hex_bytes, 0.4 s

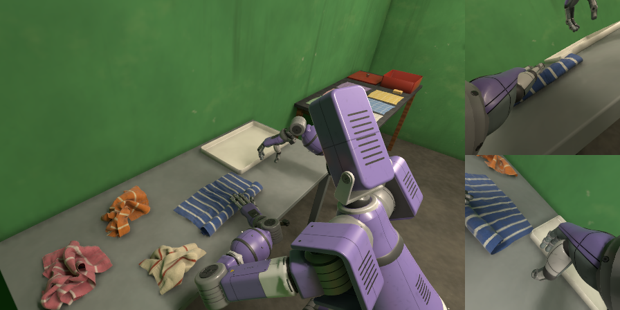R 209 748 1095, 0 100 0, -93 0 36, 54, tips 15 12 124, 21 81 125, 4 81 125, -12 81 122. L 104 870 827, -14 87 47, 50 48 -72, 30, tips 56 -104 75, 27 -143 97, 5 -153 102, -17 -145 97. Base. Camera 1702, 3 56 83, 100 -5 0

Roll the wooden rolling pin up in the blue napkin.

80080080080080080070B8008008008008008008008008008008008008338A081B800800800B17800800800800800800800800800800800800800800800
